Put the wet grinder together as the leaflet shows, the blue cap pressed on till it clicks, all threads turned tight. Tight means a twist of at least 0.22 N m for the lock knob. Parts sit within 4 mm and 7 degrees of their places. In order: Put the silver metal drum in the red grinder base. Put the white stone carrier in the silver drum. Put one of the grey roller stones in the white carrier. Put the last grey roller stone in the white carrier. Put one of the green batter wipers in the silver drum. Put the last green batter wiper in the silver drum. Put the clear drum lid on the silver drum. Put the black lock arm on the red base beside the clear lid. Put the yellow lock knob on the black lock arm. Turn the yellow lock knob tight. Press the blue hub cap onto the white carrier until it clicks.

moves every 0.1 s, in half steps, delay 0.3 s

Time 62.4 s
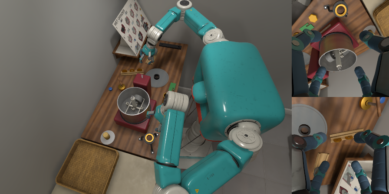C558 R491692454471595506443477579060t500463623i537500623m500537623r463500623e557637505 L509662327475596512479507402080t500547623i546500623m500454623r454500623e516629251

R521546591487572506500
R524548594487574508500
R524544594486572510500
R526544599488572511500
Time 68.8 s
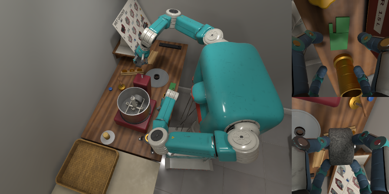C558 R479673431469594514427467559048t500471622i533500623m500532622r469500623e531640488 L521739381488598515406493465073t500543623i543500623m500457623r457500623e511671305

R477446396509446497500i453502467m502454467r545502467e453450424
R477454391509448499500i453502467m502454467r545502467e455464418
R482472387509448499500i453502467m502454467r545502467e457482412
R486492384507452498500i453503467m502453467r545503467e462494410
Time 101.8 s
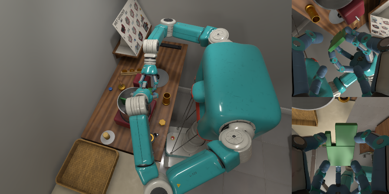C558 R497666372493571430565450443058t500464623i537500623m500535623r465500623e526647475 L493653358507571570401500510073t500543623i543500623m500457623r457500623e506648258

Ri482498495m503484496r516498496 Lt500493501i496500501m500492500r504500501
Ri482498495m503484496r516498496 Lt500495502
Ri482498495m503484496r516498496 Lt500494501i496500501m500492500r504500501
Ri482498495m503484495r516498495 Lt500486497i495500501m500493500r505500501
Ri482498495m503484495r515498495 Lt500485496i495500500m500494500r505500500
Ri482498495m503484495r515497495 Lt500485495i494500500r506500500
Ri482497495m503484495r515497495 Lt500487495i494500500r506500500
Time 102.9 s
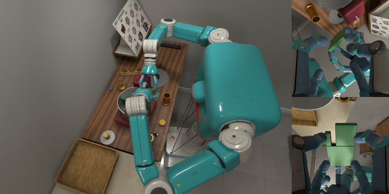C558 R497666372493571430565450443058t500464623i537500623m500535623r465500623e526647475 L493653358507571570401500510060t500518618i533500624m500445623r467500624e506648258

Ri482497495m503485496r515497496 Lt500492496i494500499r505500499
Ri482497495m503485496r515497496 Lt500492496r504500499
Ri482497495m503485496r515497496 L503506505504500499500t500479484
Ri482497495m503485496r515497496 L504522512511502499500t500480483
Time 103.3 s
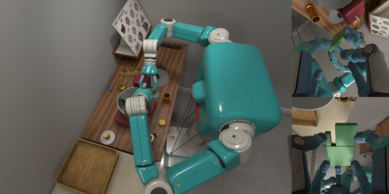C558 R497666372493571430565450443058t500464623i537500623m500535623r465500623e526647475 L493653358507571570401500510049t500507614i527500624m500444623r474500624e506648258

Ri482497495m503485496r515497496 L506530519513502500500t500481482
Ri482497495m503485496r515497496 L507530523510500501500t500487486
Ri482497495m503485496r515497496 L506524525506500500500t500493488
Ri482497495m504485496r515497496 L506520525
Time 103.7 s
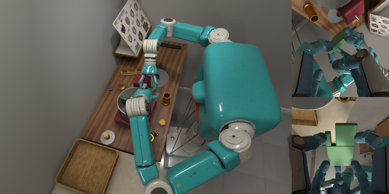C558 R497666372493571430565450443058t500464623i537500623m500535623r465500623e526647475 L493656359508567574401500511028t500486599i524500623m500444623r477500623e507653258

Ri482497495m504485496r515497496 L505514518
Ri482497495m504485496r515497496 L502506507
Ri482497495m504485496r515497496
Ri482497495m504485496r515497496
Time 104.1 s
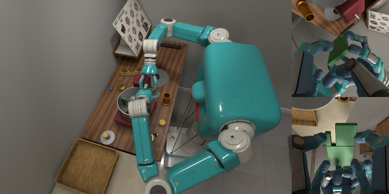C558 R497666372493571430565450443058t500464623i537500623m500535623r465500623e526647475 L494662365508564576401500511019t500477585i523500623m500444623r477500623e507657260

Ri482497495m504485496r514497496
Ri482497495m504485496r514497496 Li491500501r509500501
Ri482497495m504485496r514497496 Li490500501r510500501
Ri482497495m504485496r514497496 Li489500500r511500500
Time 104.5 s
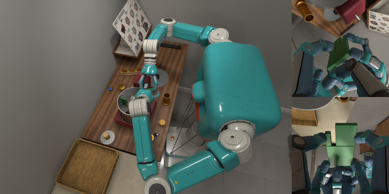C558 R497666372493571430565450443058t500464623i537500623m500535623r465500623e526647475 L494663365508564576401500511019t500476585i523500623m500444623r477500623e507658260

Ri482497495m504485496r514497496 Li486500496r514500496
Ri482497495m504485495r514497496 Li487500495r513500495
Ri482497495m504485495r514497496 Li490500496r510500496
Ri482497495m504485496r514497496 Li489500495r511500495
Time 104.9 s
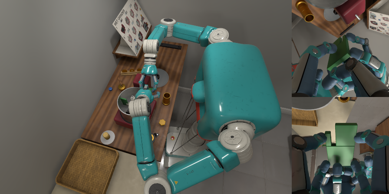C558 R497666372493571430565450443058t500464623i537500623m500535623r465500623e526647475 L494663365508564576401500511019t500476585i514500624m500444623r486500624e507658260

Ri482497495m504485496r514497496 Li485500493r515500493
Ri482497495m504485496r514497496 Li484500492
Ri482497495m504485496r514497496 Li483500490
Ri482497495m504485496r514497496 Li482500488
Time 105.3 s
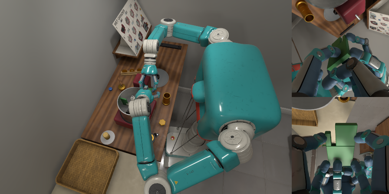C558 R497666372493571430565450443058t500464623i537500623m500535623r465500623e526647475 L494662365508564576401500511019t500476585i508500623m500444623r491500623e507658260

Ri482497495m504485496r514496496
Ri482497495m504485496r514496496
Rt500507498i491498498m502493498r507498498
Rt500501500i499500500m500499500r501500500
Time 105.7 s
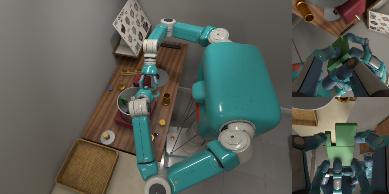C558 R497666372492571430565450443058t500464623i537500623m500535623r465500623e526647475 L494662365508564576401500511019t500477585i507500623m500444623r491500624e507658260

Rt500499500i501500500m500502500r498500500
Rt500497500i502500500m500503500r497500500
Rt500497500i503500500m500505500r495500500
Rt500495500i505500500m500507500r493500500
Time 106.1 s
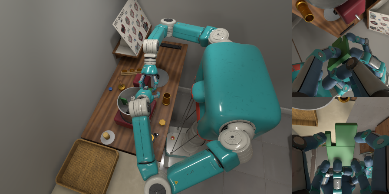C558 R497666372492570429565450443060t500463623i538500623m500536623r465500623e526647475 L494663365508564576401500511019t500476585i507500623m500444623r491500624e507658260

Ri505500500m500505500 L502496501
R502498501501502498500i502500500
R503488509
R506470527500500500500
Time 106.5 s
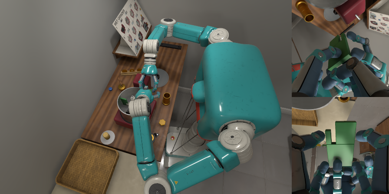C558 R497666372493571430565450443071t500457623i543500623m500542623r459500623e526647475 L494662365508564576401500511019t500477585i507500622m500444623r491500624e507658261

R508460539503498503500
R508464540508500502500
R507476536516502503500 L501502503495500503500
R506492532525506506500 L496512505485502506500
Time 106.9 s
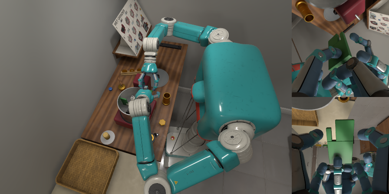C558 R497662376492571430564450442073t500457623i543500623m500542623r457500623e528645478 L494662365508564576401500511019t500476585i507500622m500444623r491500624e506657261

R505504529533508509500 L491518508479504508500
R507508530535508507500 L491520508472506510500
R507510530535508507500 L491518508467508510500
R508510532535508509500e500456494 L493516508468508508500
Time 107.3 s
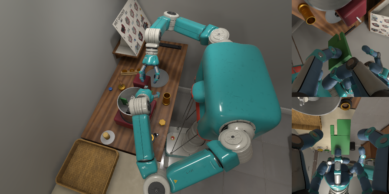C558 R498659384488580441564461434073t500456623i543500623m500542623r457500623e529636480 L493665366507570571401498512019t500477585i507500622m500444623r491500624e504655264

R509512537533510509500 L495516509468506508500
R510516541533512509500 L496516507468506508500
R509522549533512509500 L495514509468508508500
R511528563531514508500 L493516508468508508500
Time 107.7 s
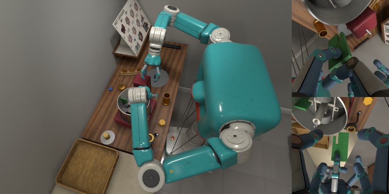C558 R499662392479591465561484423073t500456623i543500623m500542623r457500623e529628478 L491670368506585553402495519019t500476585i507500622m500444623r491500624e500647273

R515538576524516504500 L493516508467508506500
R519546584513516500500 L495516509467508506500
R520554587506516500500 L494518511467510506500e496470558
R523560585504516499500 L494522511467510506500
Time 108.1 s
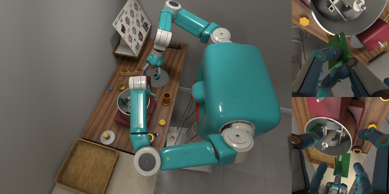C558 R501670407471595492552508415073t500456623i543500623m500542623r457500623e532625482 L489675369503596527404495526019t500476585i507500622m500444623r491500624e497640285

R522566581503516499500 L493528508473506504500
R522570575503516499500 L494536506480504502500
R522574566503516499500 L496546505489504503500
R521580564502516501500 L499554502
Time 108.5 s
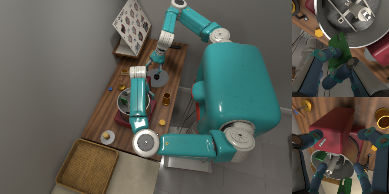C558 R506683426471596499541511410073t500456623i543500623m500542623r457500623e545631495 L487680370500600504406499533019t500477585i507500622m500444623r491500624e497636297

R521584559500516500500 L502556501
R522584556501516498500 L503554499
R519586557501516498500 L503540499
R517586556500514500500
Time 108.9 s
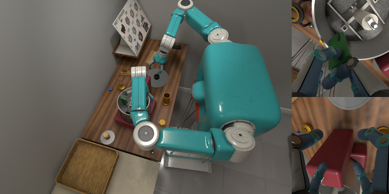C558 R510699439472596503532512406073t500456623i543500623m500542623r457500623e557637502 L486690371499600498406500535019t500476585i507500622m500444623r491500624e497642300

R516584554502512501500 L502500501
R515584556504510501500
R512576552503508503500
R509558543505506504500e516518503
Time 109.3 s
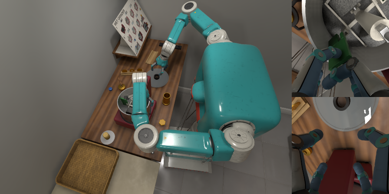C558 R514718451473596506521512403073t500456623i543500623m500542623r457500623e566644506 L486698371499600498406500535019t500477585i507500622m500444623r491500624e497645300

R508536528505504504500e508508502
R504514512
hold
hold
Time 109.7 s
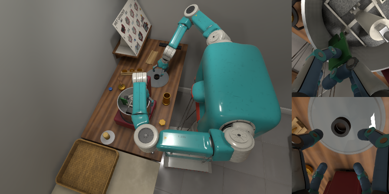C558 R516733461472595511515515402073t500456623i543500623m500542623r457500623e570648507 L486697371499600499406500535019t500476585i507500622m500444623r491500624e497645300

hold
R501498498
hold
L503498499505500497500
L501500498510500495500
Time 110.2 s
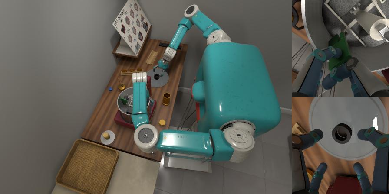C558 R516735462471595511515516402073t500456623i543500623m500542623r457500623e570648507 L486698371499600499406500535019t500476585i507500622m500444623r491500624e497645300

L501500496512500496500
L501500496512498496500
L501500498512498496500
L501502498512500496500
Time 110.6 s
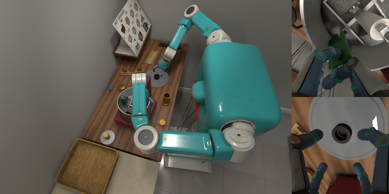C558 R516735462471595511515516402073t500456623i543500623m500542623r457500623e570648507 L486698371502600503406500535019t500476585i507500622m500444623r491500624e497646297

L501504498512500496500
L501506498510500495500
L500512500508500496500
L503520499
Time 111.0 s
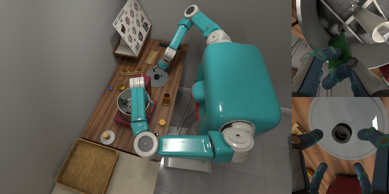C558 R516735462471595511515516402073t500456623i543500623m500542623r457500623e570648507 L486699371505599512406500534019t500476585i507500622m500444623r491500624e498650292

L503524499
L502522501
L502512501
hold
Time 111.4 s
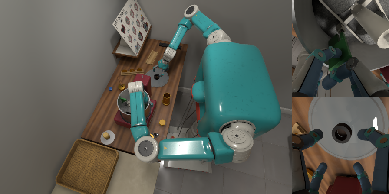C558 R516735462471595511515516402073t500456623i543500623m500542623r457500623e570648507 L486702370507598517406501534019t500477585i507500622m500444623r491500624e498653291

hold
hold
L503506499
L503516499
L502518501
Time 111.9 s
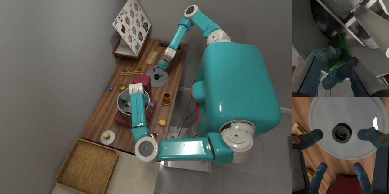C558 R516735462471595511515516402073t500456623i543500623m500542623r457500623e570648507 L486705371507598517406501534019t500476585i507500622m500444623r491500624e498654291

L500514500
L502508501500502500500
hold
hold
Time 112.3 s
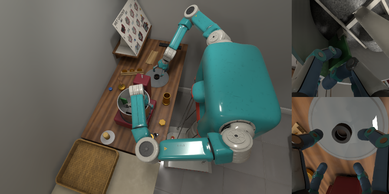C558 R516735462471595511515516402073t500456623i543500623m500542623r457500623e570648507 L486709371507598517406501534019t500476585i507500622m500444623r491500624e499656291

hold
Li508500500r499500499
Li509500500r491500500
Li509500500r491500500
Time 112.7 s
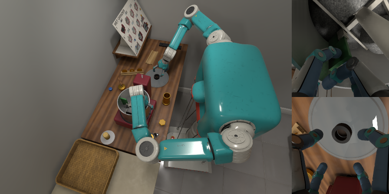C558 R516735462471595511515516402073t500456623i543500623m500542623r457500623e570648507 L486709371507598517406501535019t500477585i507500622m500444623r491500624e499656291

Li509500499r491500499
Li511500500r490500500
Li508500501r494500500
Li505500502r496500500
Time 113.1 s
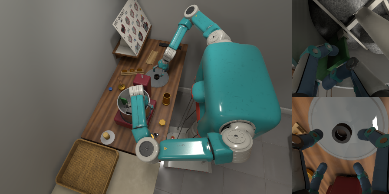C558 R516735462471595511515516402073t500456623i543500623m500542623r457500623e570648507 L486709371507598517406501535019t500476585i515500622m500444623r483500624e499656291

hold
hold
L503474499
L503450499
L500440500
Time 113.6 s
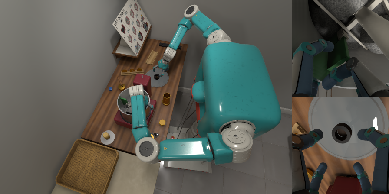C558 R516735462471595511515516402073t500456623i543500623m500542623r457500623e570648507 L486709371507598517406501535019t500477585i523500623m500444623r477500623e499656291

L498440499499500502500
L490438492498498506500e494460498
L478438489496498511500e494452498
L465442503496498520500
